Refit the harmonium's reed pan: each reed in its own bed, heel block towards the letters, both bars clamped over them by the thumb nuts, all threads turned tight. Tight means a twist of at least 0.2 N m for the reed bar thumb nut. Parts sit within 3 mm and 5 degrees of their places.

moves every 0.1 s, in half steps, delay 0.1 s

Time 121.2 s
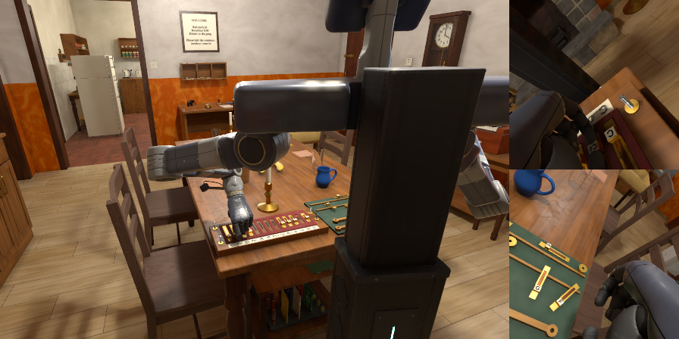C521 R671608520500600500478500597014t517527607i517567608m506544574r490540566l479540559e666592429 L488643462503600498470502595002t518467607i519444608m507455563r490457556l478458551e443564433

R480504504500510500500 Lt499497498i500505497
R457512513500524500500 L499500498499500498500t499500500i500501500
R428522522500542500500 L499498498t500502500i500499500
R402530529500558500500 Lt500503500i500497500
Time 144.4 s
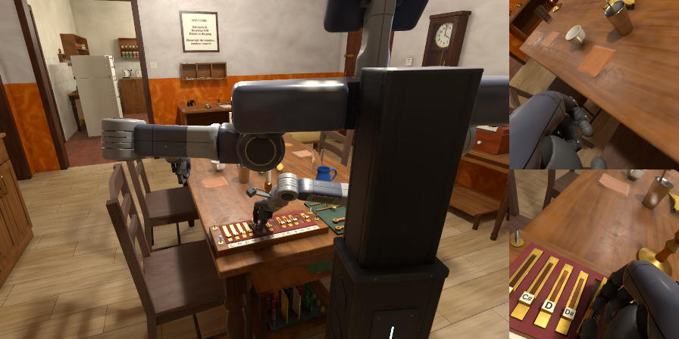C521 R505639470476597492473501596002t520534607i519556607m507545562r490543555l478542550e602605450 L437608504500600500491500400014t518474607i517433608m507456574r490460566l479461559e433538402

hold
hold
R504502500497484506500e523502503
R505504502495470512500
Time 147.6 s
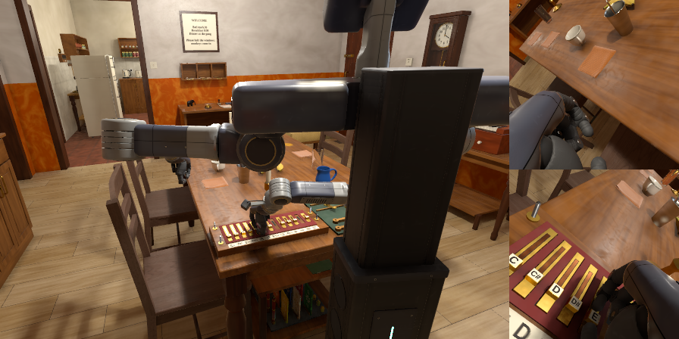C521 R506642471496600501458498591013t519526607i518563607m507545564r490542556l478542551e597601455 L437608504500600500491500400014t518474607i517433608m507456574r490460566l479461559e433538402

R514456504501500497500m500500506r500500505l501498506
R525450509498500497500m500500506r500499503
R556460522m500499505r500500502l501500504
R586476535r500500502l500500502
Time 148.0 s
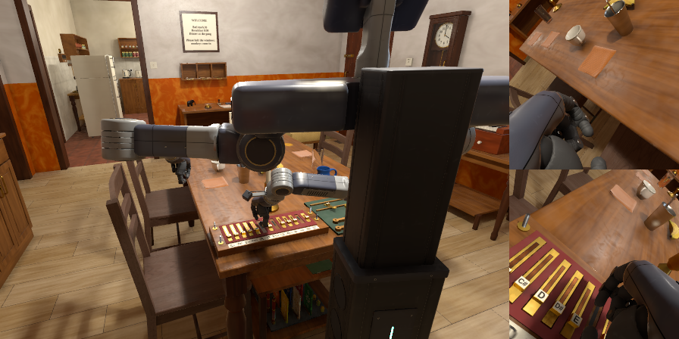C521 R510633473498600501458498591014t517527607i518567607m507544572r490541562l479539557e601601457 L437608504500600500491500400014t518474607i517433608m507456574r490460566l479461559e433538402

R606490542r500500502l500500502e592524481
R617498545502502499500r500500502e599524468
R618500547m500500501r500500502e595522452
R618500547r500500502e587520442
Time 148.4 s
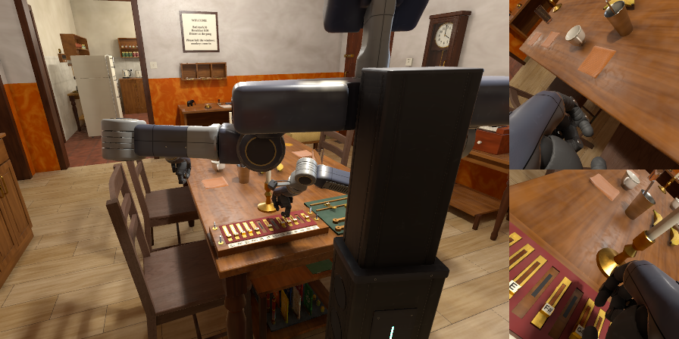C521 R534631483498600501459498591013t517527607i518567607m507543574r490541564l478539559e623607449 L437608504500600500491500400014t518474607i517433608m507456574r490460566l479461559e434538402

R620500547e578514438
R620500547e572506440
R620500547500502500500e564498446
R621500549502504499500e562492454
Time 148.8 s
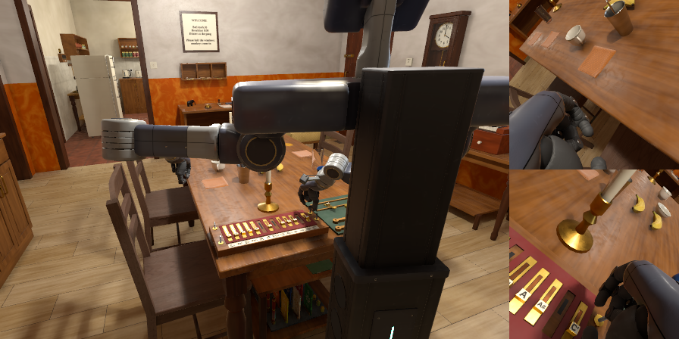C521 R560631494498600501459498591013t517527607i518567607m507543574r490541566l478539559e640609435 L437608504500600500491500400014t518474607i517433608m507456574r490460566l479461559e433538402

R621500549
R621500549
R621500549499502498500
R620498547
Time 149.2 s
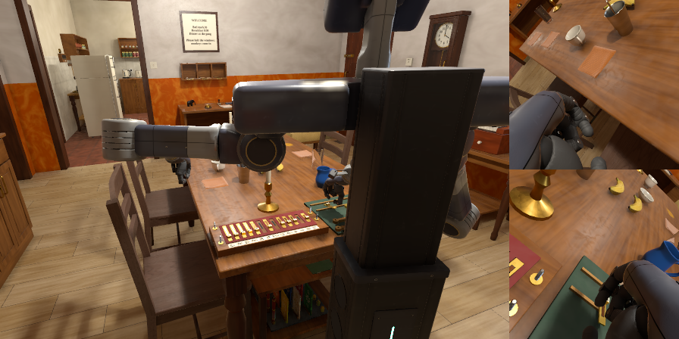C521 R586631505498600502460497592013t517527607i518567607m507543574r490541566l478539559e652605427 L437608504500600500491500400014t518474607i517433608m507456574r490460566l479461559e433538402

R620498547500502500500e550468486
R620500547e548464492
R620500547502502499500e542466497
R619498548e536468503
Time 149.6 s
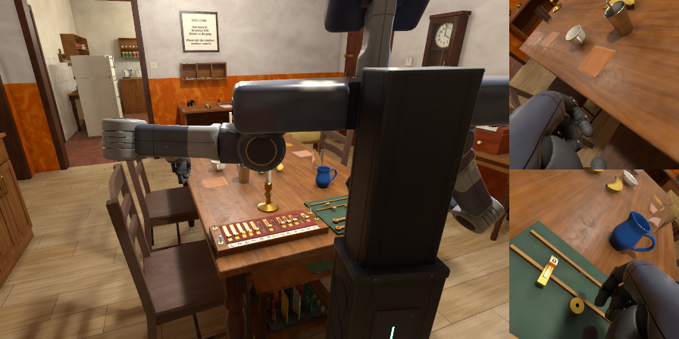C521 R613631516499600502461498592013t517527607i518567607m507543574r490541566l478539559e662597425 L437608504500600500491500400014t518474607i517433608m507456574r490460566l479461559e433538402

R618498547e531468510
R618500547501502502500e527468515
R611504543503502501500e521472518
R599510539e513478520
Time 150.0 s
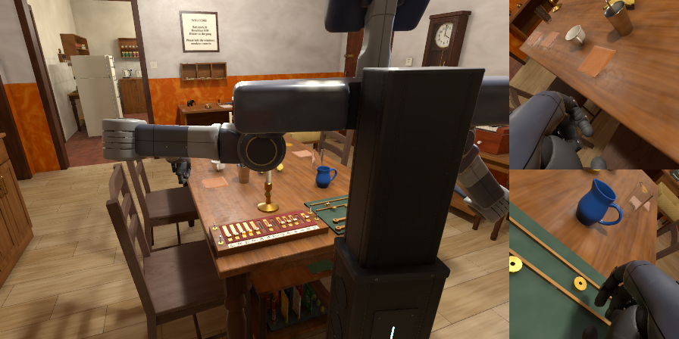C521 R639631527498600503463497593013t517527607i518567607m507543574r490541566l478539559e669590428 L437608504500600500491500400014t518474607i517433608m507456574r490460566l479461559e433538402

R570524527503502501500e503492517
R541536516503502501500
R519536505504500500500
R504526500
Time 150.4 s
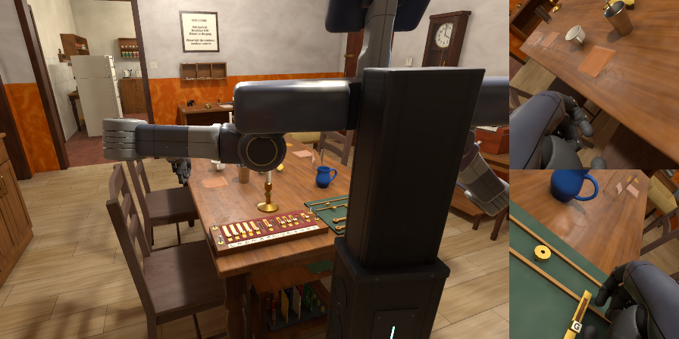C521 R653638533498600504463495593013t517527607i518567607m507543574r490541566l478539559e668590430 L437608504500600500491500400014t518474607i517433608m507456574r490460566l479461559e434538402

R501514497
hold
hold
R499498498
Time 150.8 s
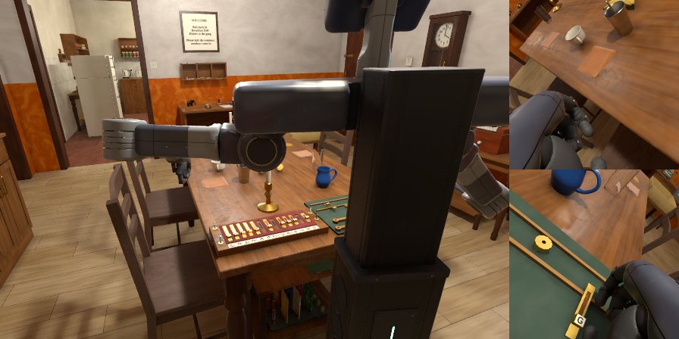C521 R653640533498600505463494593013t517527607i518567607m507543574r490541566l478539559e667591430 L437608504500600500491500400014t518474607i517433608m507456574r490460566l479461559e434538402

hold
hold
R499498498
hold
R499498498
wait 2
R499512498
R497526499
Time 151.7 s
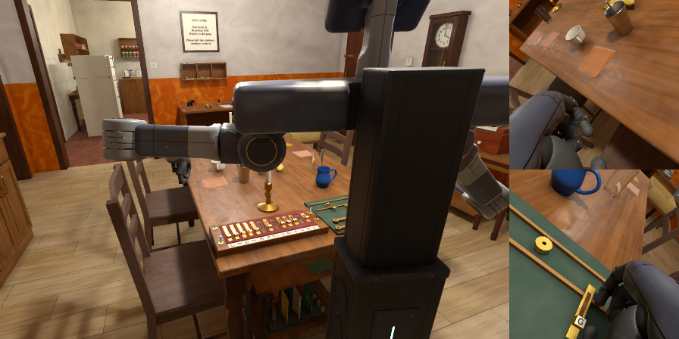C521 R653640533498600505463494593013t517527607i518567607m507543574r490541566l478539559e667592430 L437608504500600500491500400014t518474607i517433608m507456574r490460566l479461559e433538402

R497530499t500503499i500498500m500500499r500500499
R498528501t500502500m499500500r500499500
R500520500t500503499i500498499m500500499
R501512497t500502500i500497500m500500501r500500501
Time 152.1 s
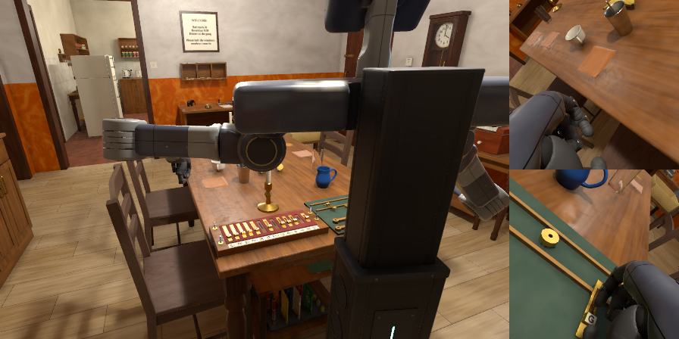C521 R652647533498600505463494593010t517529606i518565607m506543574r490540566l478539559e665594430 L437608504500600500491500400014t518474607i517433608m507456574r490460566l479461559e433538402

Rt500503500i500496500 L501498497
Rt500503500i500496501
Rt500503500i500496501
R500502500t500503500i500496501
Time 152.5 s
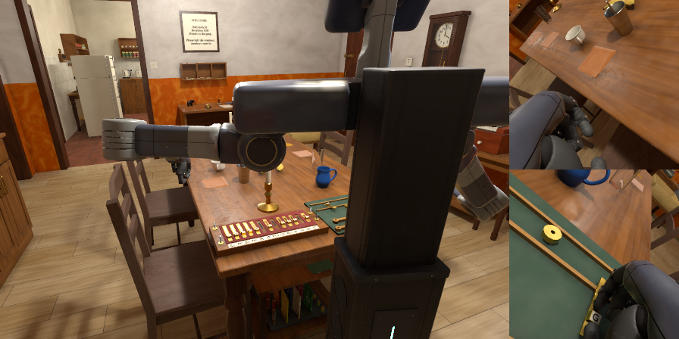C521 R652648533498600505463494593006t517532606i518561607m506543575r490540566l478539559e665594430 L437608504500600500491500400014t518474607i517433608m507456574r490460566l479461559e433538402

Rt500498500i500495500
Ri500495500
Ri500495500
R501502497i500500501
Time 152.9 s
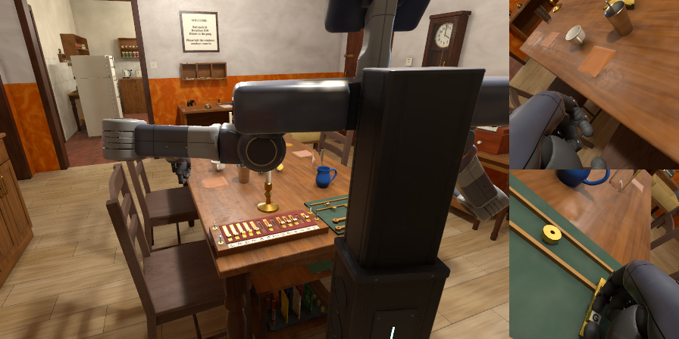C521 R652648533498600506463494593004t517531606i519556607m506543575r490540567l478539559e665594430 L437608504500600500491500400014t518474607i517433608m507456574r490460566l479461559e433538402

Rt500504499i500498499m500500499r500500499
Rt501508497i501496497m500500497r500500497l501500497
Rt501510496i502493496
Ri502492495m500500497r500500497
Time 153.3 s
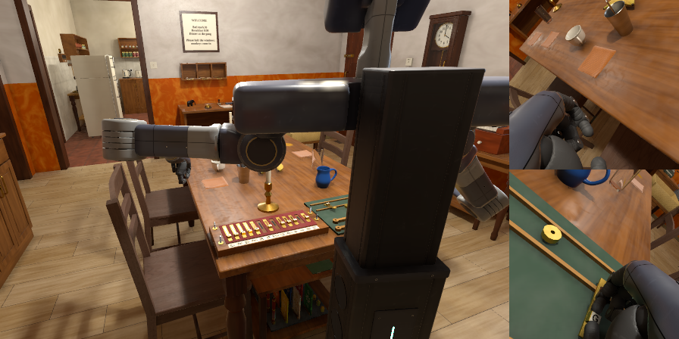C521 R652648533498600506463494593002t518533606i519556607m507543572r490540564l479539557e665594430 L437608504500600500491500400014t518474607i517433608m507456574r490460566l479461559e434538402

R499498498t500509496i501490495m500500497r500500497l501500497
R499490498m500500497r500500497
R502474499t500508496m500500497r500500497e511486503
R502456499497500499500i502490494m500500497r500500497l500500498e516480505
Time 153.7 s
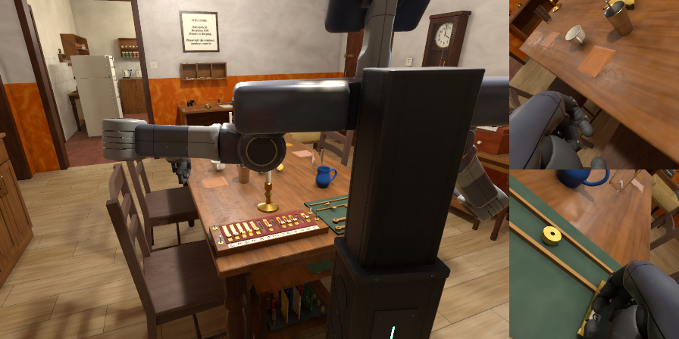C521 R652645533498600505463494593001t518534606i518556608m507543569r490540561l479539555e666593430 L437608504500600500491500400014t518474607i517433608m507456574r490460566l479461559e433538402

R495442496e519478505
R484436493497502499500m500500497r500501497l500501498
R460448481496502500500
R431466470m500500497l500501499
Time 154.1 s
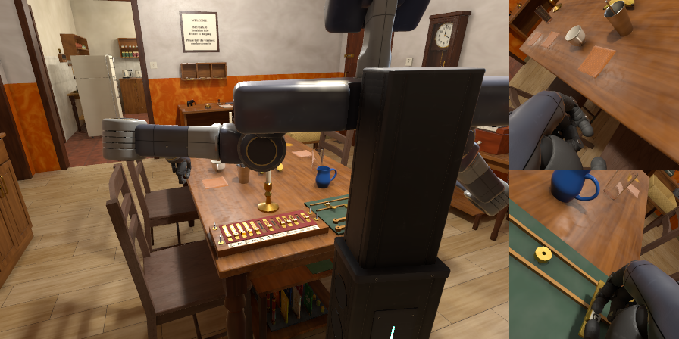C521 R648633531498600503464497593001t518534606i518556608m507543566r490541558l479540552e669589430 L437608504500600500491500400014t518474607i517433608m507456574r490460566l479461559e434538402

R406482459497500502500e489516485
R390494451496500505500m500501498r499501499l500501499e483522486
R384500448496502505500e475528489
R384500448497502504500e471532493
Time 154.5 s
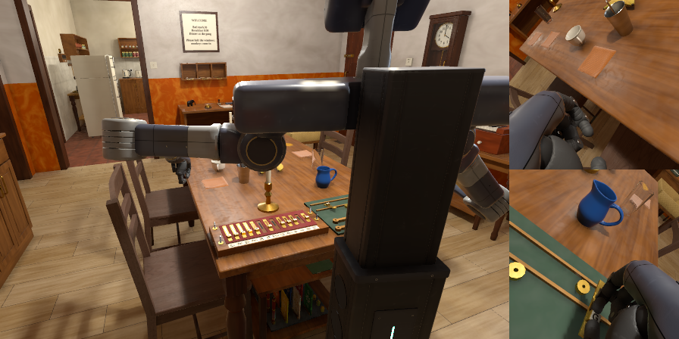C521 R624631521496600500465499594002t518534606i518556608m507544563r490541557l479541551e665595426 L437608504500600500491500400014t518474607i517433608m507456574r490460566l479461559e433538402

R385498450497502504500m500501499r500501499e467532498
R383498451498502505500e462530505
R382498449498500505500
R384500448497500504500
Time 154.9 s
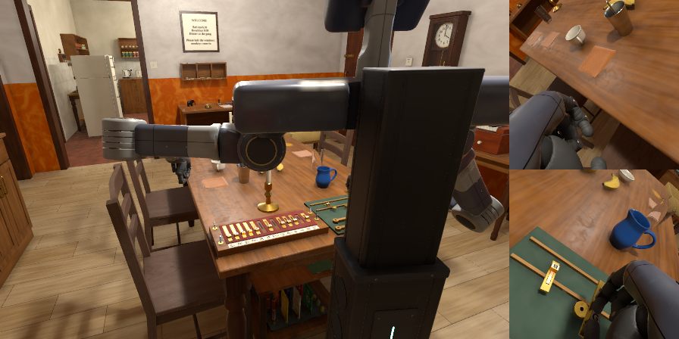C521 R598631510493600499466498594002t518534606i518556608m507545562r490542556l479541551e657602426 L437608504500600500491500400014t518474607i517433608m507456574r490460566l479461559e433538402

R387500449496500505500
R387500449496502505500e450524526
R384500448497502504500e446520530
R384498448497500504500e442518535
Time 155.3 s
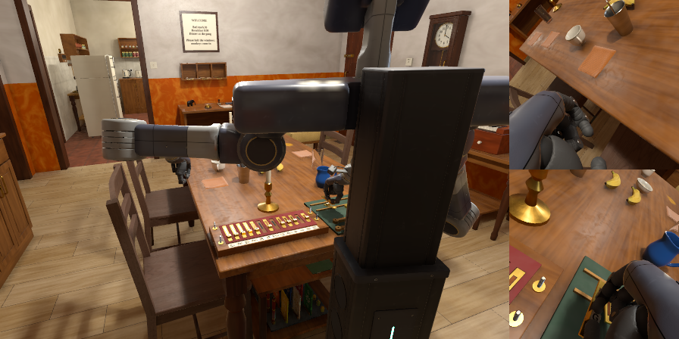C521 R571631499490599497467500594002t518534606i518556608m507545562r490542556l479541551e645607431 L437608504500600500491500400014t518474607i517433608m507456574r490460566l479461559e433538402

R387498449498500505500e439512539
R387500449498502505500e437506544
R387500449e433498553
R387500449498502505500e428492556
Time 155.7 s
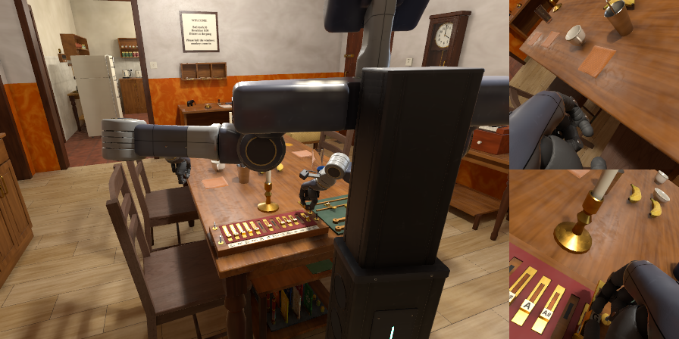C521 R549631489488599495468501595002t518534606i518556608m507545562r490542556l479541551e634609438 L437608504500600500491500400014t518474607i517433608m507456574r490460566l479461559e433538402

R393504452498502508500e431490548
R407510456498500508500i502489493r500501500l500501500
R437522469495500512500
R467532482494500515500
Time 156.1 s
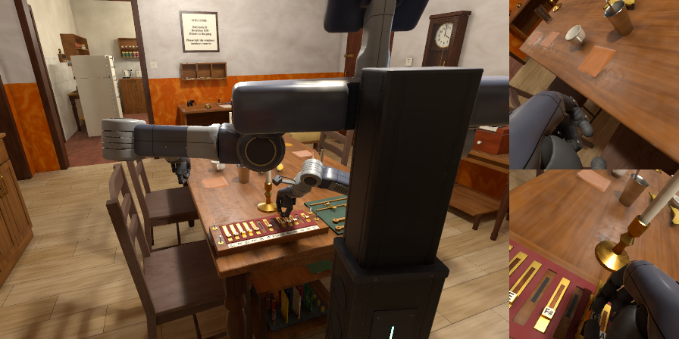C521 R526633479483598493469501595002t518534606i518556608m507545562r490543556l478542551e619607449 L437608504500600500491500400014t518474607i517433608m507456574r490460566l479461559e434538402

R491530491496500514500
R501522497497500511500
hold
R502502499
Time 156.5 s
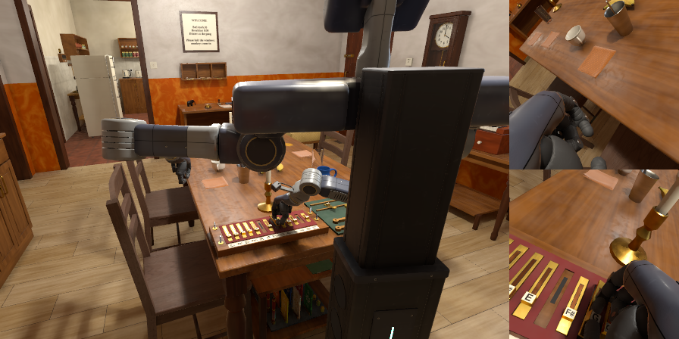C521 R523639478475596490469502595002t518534606i518556608m507545562r490543556l478542551e620610443 L437608504500600500491500400014t518474607i517433608m507456574r490460566l479461559e433538402

hold
hold
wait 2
R503498498
R505498497
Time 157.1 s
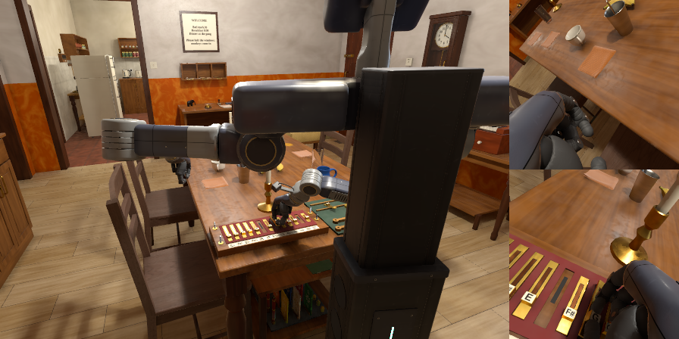C521 R523639478475596490469502595002t518534606i519556608m507545562r490543556l478542551e620610443 L437608504500600500491500400014t518474607i517433608m507456574r490460566l479461559e433538402

hold
hold
Rt500507497i502489492
hold
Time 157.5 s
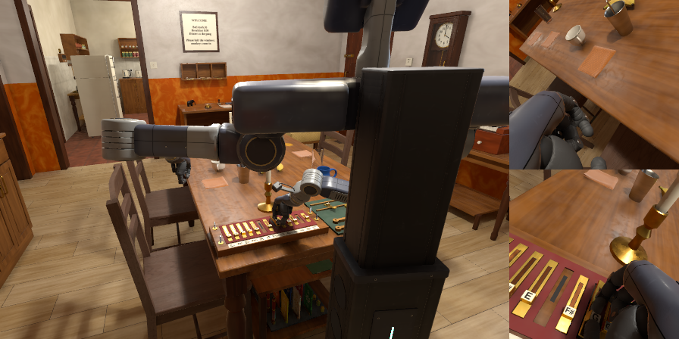C521 R523639478475596490469502595002t518534606i519556608m507545562r490543556l478542551e620610442 L437608504500600500491500400014t518474607i517433608m507456574r490460566l479461559e433538402

R502502499501498502500
R502504499501494502500
R502506499
R502508499
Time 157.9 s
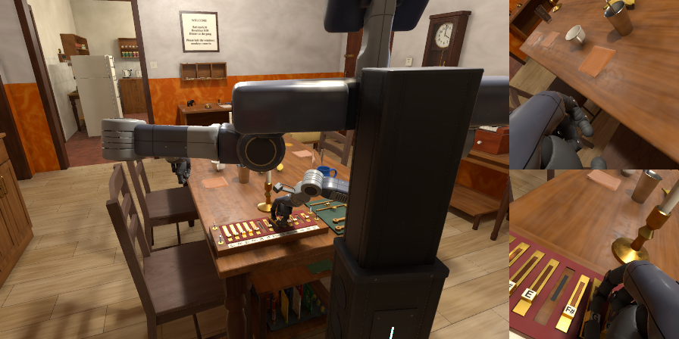C521 R523640478474596490467501594002t517534606i520556608m507545562r490543556l478542551e621611442 L437608504500600500491500400014t518474607i517433608m507456574r490460566l479461559e433538402

R501508497
R502508499
R502506499503498501500
R503502501505498502500
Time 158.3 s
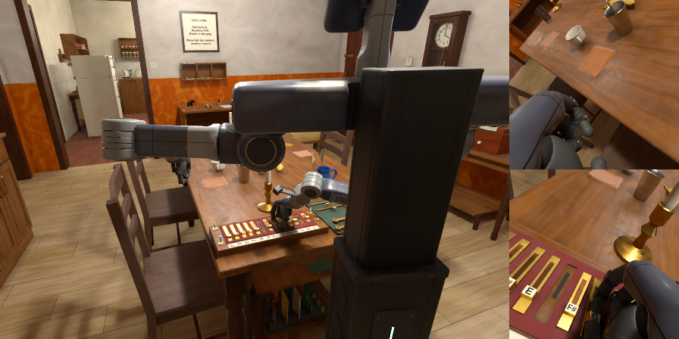C521 R523642478474596490466501594002t517534606i521556608m507545562r490543556l478542551e621611441 L437608504500600500491500400014t518474607i517433608m507456574r490460566l479461559e433538402

R503502501506500503500e507500496
R503502501506500503500e507502492
R504502500507500501500e501502493
R504500500507502496500
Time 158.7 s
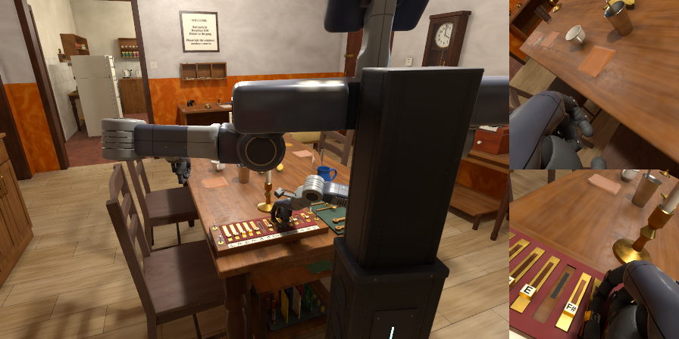C521 R523643478473596495466495594002t517534606i521556608m507545562r490543556l478542551e622612439 L437608504500600500491500400014t518474607i517433608m507456574r490460566l479461559e433538402

R503500498508500486500
R502502499510500476500
R499502498509500472500
R498504497509500472500
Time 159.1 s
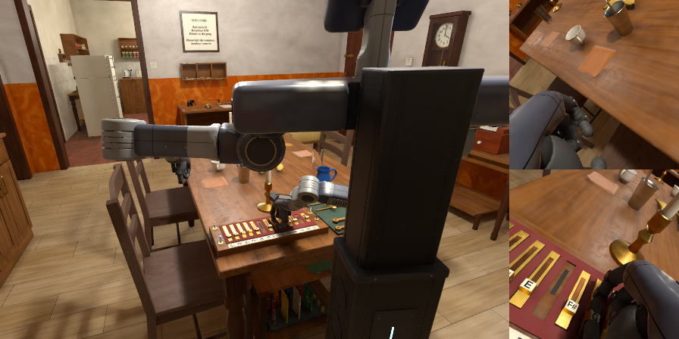C521 R524643478485599501465494594002t518534606i521556608m507545562r490543556l478542551e619610443 L437608504500600500491500400014t518474607i517433608m507456574r490460566l479461559e433538402

R498504497508500477500
hold
Rt501507496i500490494
hold
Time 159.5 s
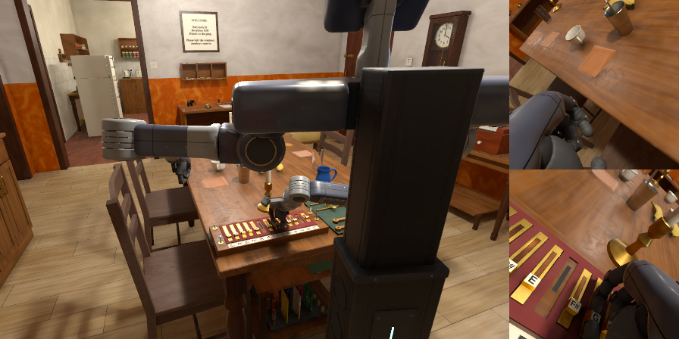C521 R524643478498600505465494594002t518533607i520556607m507545562r490543556l478542551e612607449 L437608504500600500491500400014t518474607i517433608m507456574r490460566l479461559e434538402

hold
R501496497
R501492497499500503500
R502486499494500510500
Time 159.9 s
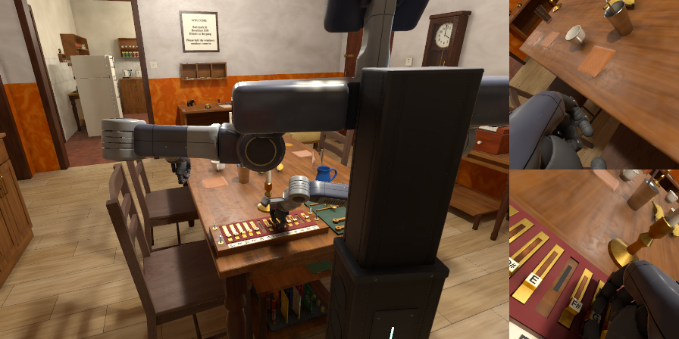C521 R523642478498600505465495593002t518533607i519556608m507545562r490543556l478542551e612607449 L437608504500600500491500400014t518474607i517433608m507456574r490460566l479461559e434538402

R503486498489500517500
R505488497485500522500e529510482
R505490497484500525500e531510478
R503490498487502521500e525510475
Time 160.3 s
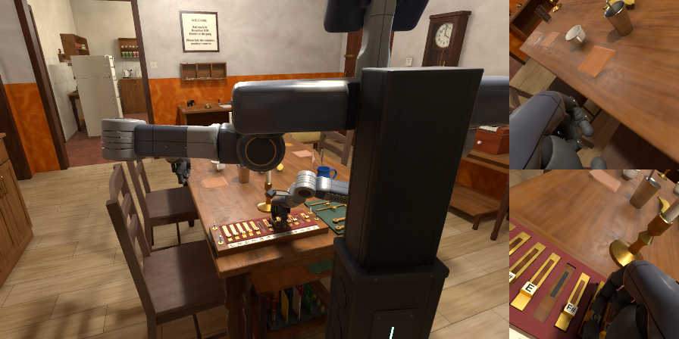C521 R523640478482598494465499594002t518533607i519556608m507545562r490543556l478542551e618609445 L437608504500600500491500400014t518474607i517433608m507456574r490460566l479461559e434538402

R502492499491502517500e515508478
R502496499494500510500
hold
hold
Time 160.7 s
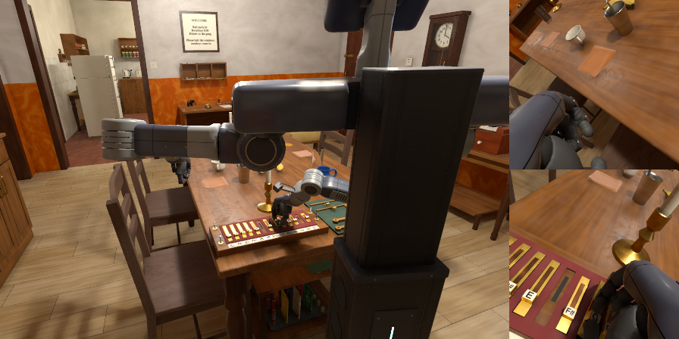C521 R523639478474596489466501594002t518533607i519556608m507545562r490543556l478542551e621610442 L437608504500600500491500400014t518474607i517433608m507456574r490460566l479461559e433538402

R503500498503496494500
R503502496507490487500
R501502497
R502504499
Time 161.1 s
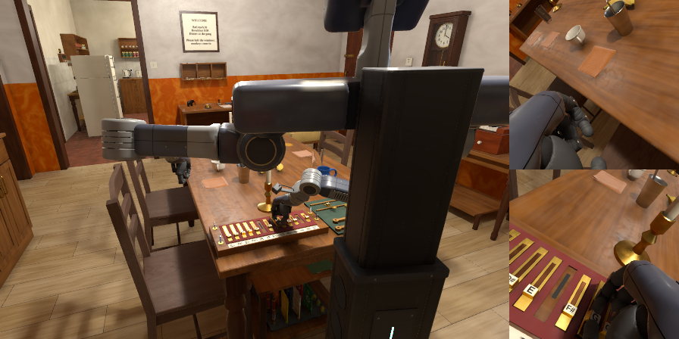C521 R523640478480598491462501592002t518533607i519556608m507545562r490543556l478542551e620609444 L437608504500600500491500400014t518474607i517433608m507456574r490460566l479461559e433538402

R502504499502500499500
R502506499
R503508498
R503508498
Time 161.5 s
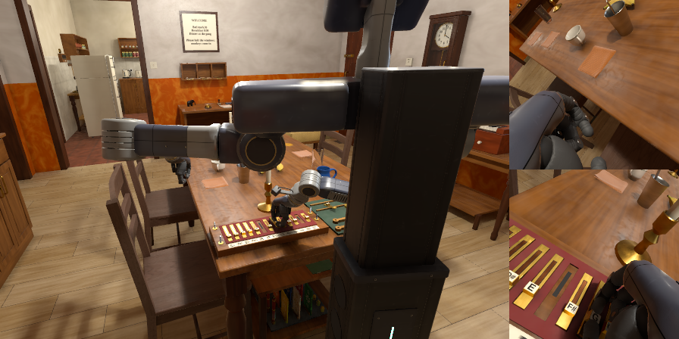C521 R523641478481598492462500592002t518533607i519556608m507545562r490543556l478542551e620610444 L437608504500600500491500400014t518474607i517433608m507456574r490460566l479461559e433538402

R502504499504500503500
R501502502506500503500
R503502501506500503500
R504502500508500502500
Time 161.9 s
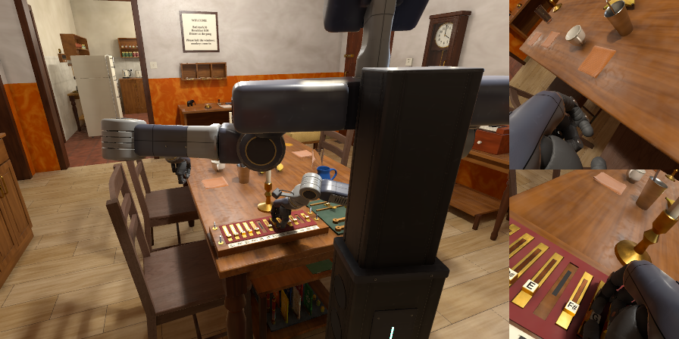C521 R523642478479598495462497592002t518533607i519556608m507545562r490543556l478542551e621611441 L437608504500600500491500400014t518474607i517433608m507456574r490460566l479461559e433538402

R503500498508500498500
R503500498507500492500
R502502499508500482500
R499502498509500475500
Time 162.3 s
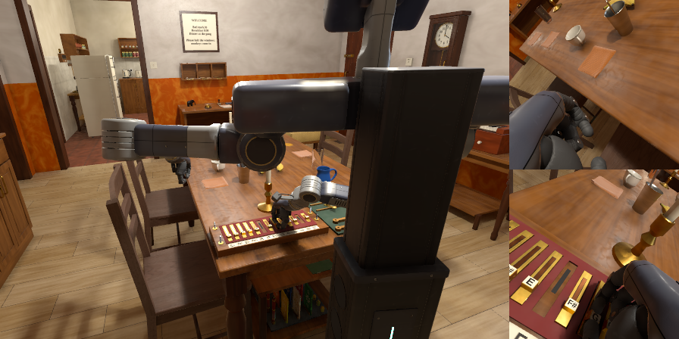C521 R524643478486599501461494592002t519533607i519556608m507545562r490543556l478542551e619610443 L437608504500600500491500400014t518474607i517433608m507456574r490460566l479461559e433538402

R498502497509500472500
R498502497510500474500
R499502498506500483500
Re490492515
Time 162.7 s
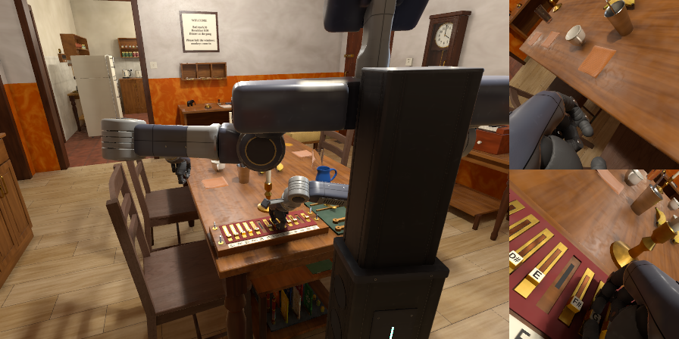C521 R524643478504600507460495592002t519533606i519556608m507545562r490543556l478542551e611606450 L437608504500600500491500400014t518474607i517433608m507456574r490460566l479461559e433538402

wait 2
Rt499506498i501492496
Rt500502499i501497498
R502500499t500499500i500501500
R502498499t500498500i500502500
R501496497t500496501i499503500
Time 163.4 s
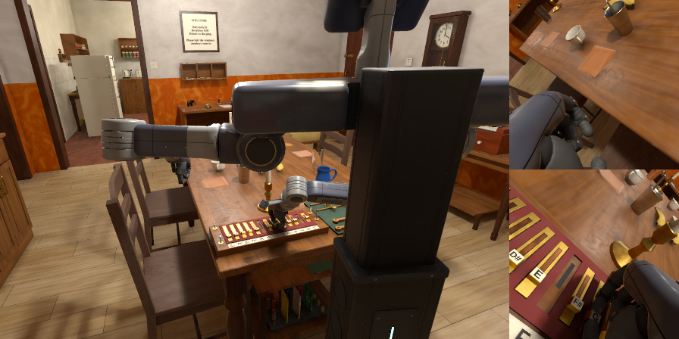C521 R524643478505600507460495592004t518532606i519558608m507545562r490543556l478542551e610606451 L437608504500600500491500400014t518474607i517433608m507456574r490460566l479461559e434538402

R501492497t500495501i499504500
R502478499498500501500t499494500i499509500m500499505r500499502l501498502
R506464499497500502500t499497500m500498507r500498506l500499503
R519456505496502505500t499499499m500499508r500499504l500499504
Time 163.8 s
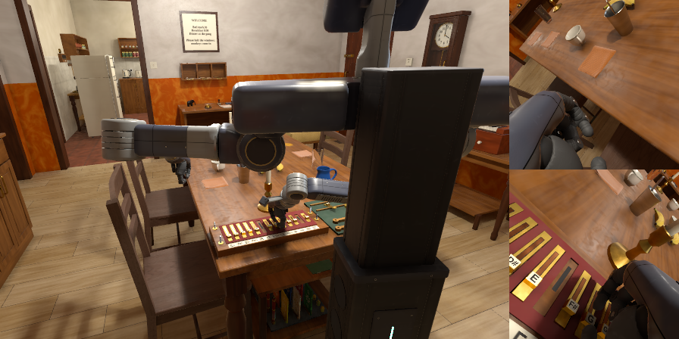C521 R524639478504600506460496592013t518526607i517566608m507544566r490542558l479541553e610605452 L437608504500600500491500400014t518474607i517433608m507456574r490460566l479461559e433538402

R540454514496504505500m500500506r500499503l500499503
R570466527497506502500m500500505r500500502l501497504e550506488
R598482537497510502500l501498503e570514470
R616492543498512501500r500500502l500500504e578520447
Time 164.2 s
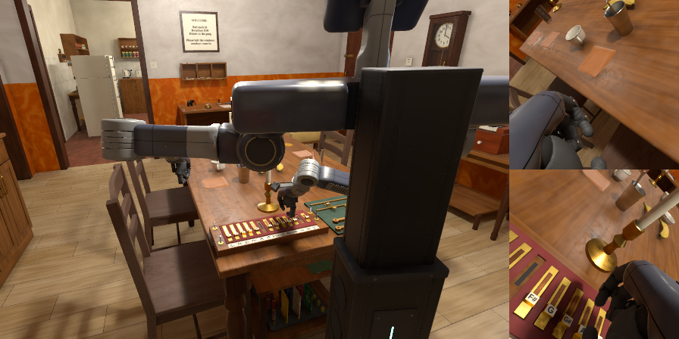C521 R538631484501600503465498594014t517527606i517567608m507543573r490541562l479538557e621607448 L437608504500600500491500400014t518474607i517433608m507456574r490460566l479461559e433538402

R622498546500512500500r500500502l500500502e573520434
R625498547500512500500r500500502e565514432
R625500547500514500500r500500502e555508435
R626500549500514500500e548502443
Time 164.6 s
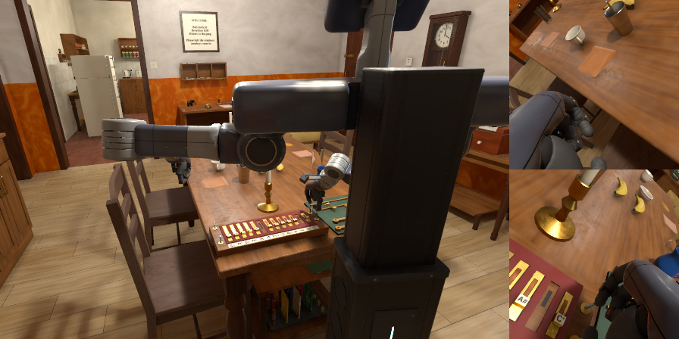C521 R566631495501600503474497597014t517527606i517567608m507543574r490541565l479539559e636610433 L437608504500600500491500400014t518474607i517433608m507456574r490460566l479461559e434538402

R626500549500514500500r500499501e545496454
R626500549502514499500l500501500e544490464
R627500548500514500500e543486474
R627498546500514500500e540484482
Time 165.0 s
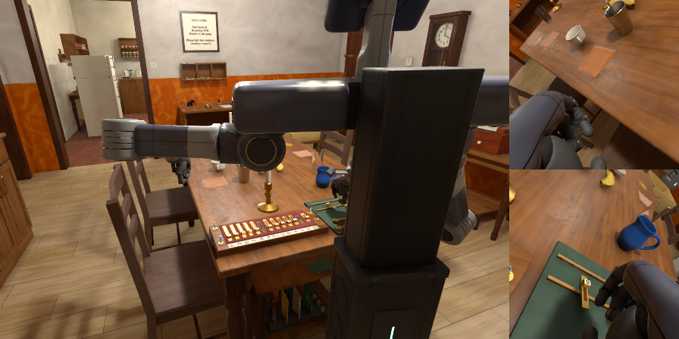C521 R590631505501600503483497599014t517527606i517567608m507543574r490540566l478539559e644610425 L437608504500600500491500400014t518474607i517433608m507456574r490460566l479461559e433538402

R625498547500512500500e539482488
R625500547500512500500e538478495
R625500547502514499500e539476501
R625498547503514501500e538474506
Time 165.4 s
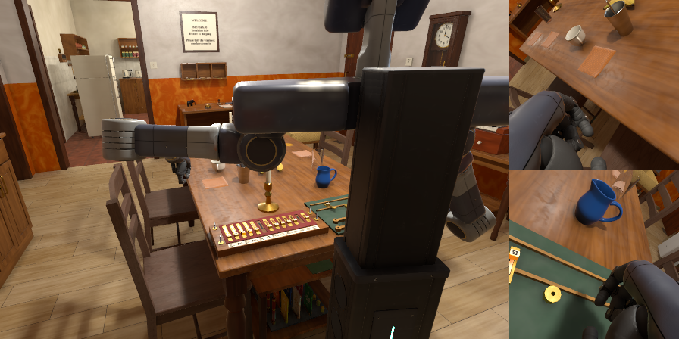C521 R621631518501600503494497600014t517527606i517567608m507543574r490540566l478539559e655604422 L437608504500600500491500400014t518474607i517433608m507456574r490460566l479461559e433538402

R623498548501512502500e536470512
R625500547500514500500e533468518
R623500548502514499500e531468522
R617504545503512501500e527468524
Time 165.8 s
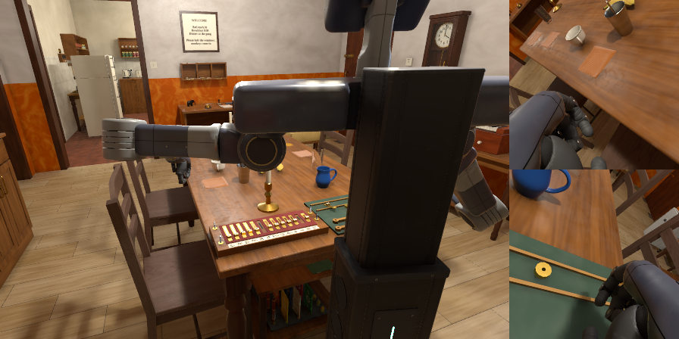C521 R649631529500600503504497600014t517527606i517567608m507543574r490540566l478539559e663597426 L437608504500600500491500400014t518474607i517433608m507456574r490460566l479461559e433538402

R604510538503510501500e521472525
R576524526502508499500
R545536516503506498500
R520536507
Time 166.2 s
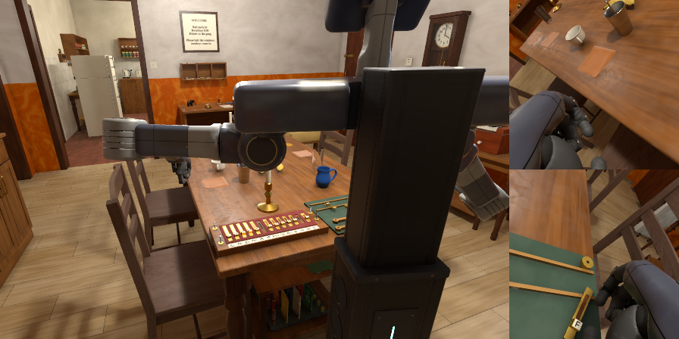C521 R666635535500600503510497599014t517527606i517567608m507543574r490540566l478539559e666593430 L437608504500600500491500400014t518474607i517433608m507456574r490460566l479461559e434538402

R504528500504500500500
R498514497
hold
hold
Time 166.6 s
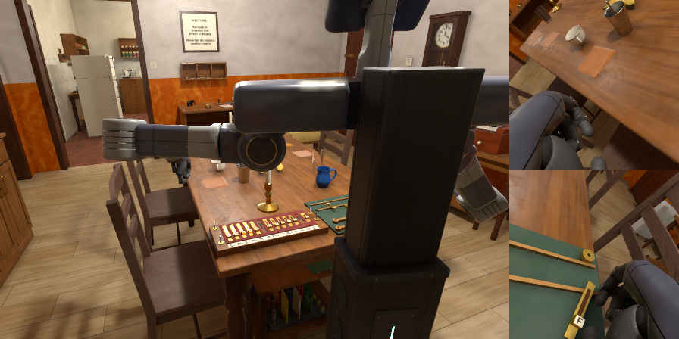C521 R667640536500600506511494599014t517527606i517567608m507543574r490540566l478539559e664595429 L437608504500600500491500400014t518474607i517433608m507456574r490460566l479461559e433538402

hold
hold
R499500498
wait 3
R498512501t500501500i500499500
R498526501
